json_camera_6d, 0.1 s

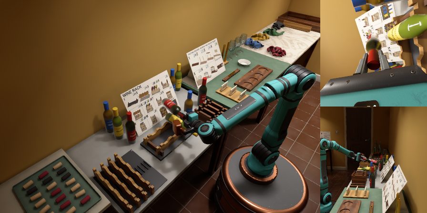R 126 50 1297, -49 -38 78, 8 87 48, 29. Base. Camera 1085, 1 -77 -64
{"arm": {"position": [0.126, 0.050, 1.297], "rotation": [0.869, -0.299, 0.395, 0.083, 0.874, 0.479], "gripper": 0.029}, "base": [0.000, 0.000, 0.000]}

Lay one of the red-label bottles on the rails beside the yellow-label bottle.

{"arm": {"position": [0.140, 0.131, 1.293], "rotation": [0.735, -0.421, 0.531, 0.016, 0.794, 0.608], "gripper": 0.000}, "base": [0.000, 0.000, 0.000]}
